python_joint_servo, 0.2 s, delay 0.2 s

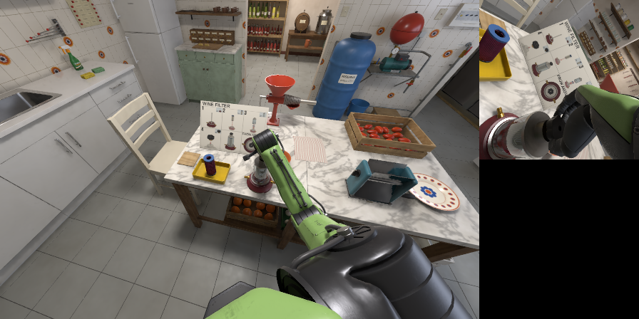R joints 20 24 104 -89 2, 549 -368 1020, -6 -36 -93, 98 -18 1, 35, tips 13 21 124, 24 71 125, 7 71 124, -10 40 63. Torso joints 812. Base. Camera 121 -35 1566, 61 -30 -74, -44 -90 0
arm.servo_j([0.348, 0.425, 1.821, -1.558, 0.035])
arm.gripper.move(0.035)
arm.move_thumb(0.013, 0.021, 0.124)
arm.move_index(0.024, 0.071, 0.125)
arm.move_middle(0.007, 0.071, 0.124)
arm.move_ring(-0.010, 0.040, 0.063)
torso.move(0.812)
base.move(0.000, 0.000, 0.000)

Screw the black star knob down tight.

arm.servo_j([0.349, 0.465, 1.817, -1.674, 0.949])
arm.gripper.move(0.019)
arm.move_thumb(0.018, 0.039, 0.121)
arm.move_index(0.023, 0.062, 0.123)
arm.move_middle(0.006, 0.065, 0.123)
arm.move_ring(-0.010, 0.040, 0.060)
